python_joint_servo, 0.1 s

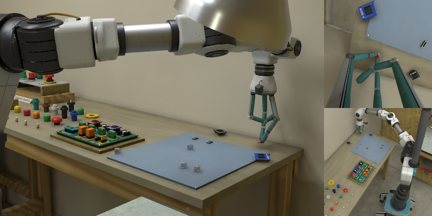R joints 107 56 -119 46 -72 80 103, 642 -554 30, 0 0 -100, 43 90 0, 34, tips 0 -11 199, -38 -22 122, -15 6 201. Torso joints 282. Base. Camera -681 -868 418, 87 44 -22, 45 -89 2
arm.servo_j([1.861, 0.974, -2.072, 0.807, -1.262, 1.402, 1.791])
arm.gripper.move(0.034)
arm.move_thumb(0.000, -0.011, 0.199)
arm.move_index(-0.038, -0.022, 0.122)
arm.move_middle(-0.015, 0.006, 0.201)
torso.move(0.282)
base.move(0.000, 0.000, 0.000)

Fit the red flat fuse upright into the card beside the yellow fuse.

arm.servo_j([1.863, 0.977, -2.071, 0.815, -1.264, 1.403, 1.778])
arm.gripper.move(0.019)
arm.move_thumb(0.000, -0.005, 0.197)
arm.move_middle(-0.008, -0.002, 0.198)
